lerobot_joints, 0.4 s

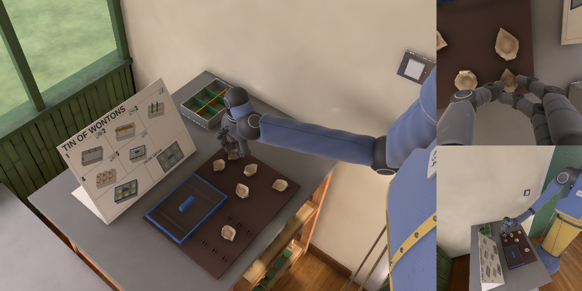R joints -2 24 1 108 51 -114 -6, 565 -513 49, 1 -9 -100, 75 -66 7, 4, tips 0 -21 176, 15 22 179, -15 -10 160. Torso joints 929. Base. Camera 417 464 1171, 14 -65 -74, -98 -21 0
{"j1.pos": -2.5, "j2.pos": 23.6, "j3.pos": 0.7, "j4.pos": 108.2, "j5.pos": 50.9, "j6.pos": -113.6, "j7.pos": -6.5, "grip.pos": 3, "thumb_x.pos": 0.0, "thumb_y.pos": -21.0, "thumb_z.pos": 176.3, "index_x.pos": 15.2, "index_y.pos": 21.5, "index_z.pos": 179.5, "middle_x.pos": -15.2, "middle_y.pos": -9.6, "middle_z.pos": 160.3, "t1.pos": 929.0, "forward.pos": 0.0, "left.pos": 0.0, "turn_left.pos": 0.0}

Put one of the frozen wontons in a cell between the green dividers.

{"j1.pos": -2.5, "j2.pos": 20.7, "j3.pos": 6.9, "j4.pos": 113.4, "j5.pos": 37.2, "j6.pos": -115.3, "j7.pos": 3.8, "grip.pos": 0, "thumb_x.pos": 0.0, "thumb_y.pos": -12.5, "thumb_z.pos": 172.9, "index_x.pos": 15.2, "index_y.pos": 8.9, "index_z.pos": 175.6, "middle_x.pos": -15.2, "middle_y.pos": -10.6, "middle_z.pos": 160.2, "t1.pos": 928.1, "forward.pos": 0.0, "left.pos": 0.0, "turn_left.pos": 0.0}
